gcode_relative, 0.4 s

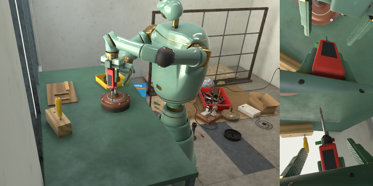R 484 57 212, 70 46 -55, -55 83 0, 89. L 516 79 245, 1 1 -100, -56 83 0, 42. Base. Camera 1026 1250 842, -45 -76 -47, -87 49 4

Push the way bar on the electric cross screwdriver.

T1 G91 G1 X21.9 Y26.3 Z-22.8 A0.0 B0.1 C-0.1 S88.7
T2 G91 G1 X0.0 Y0.0 Z0.0 A0.0 B0.0 C0.0 S31.6
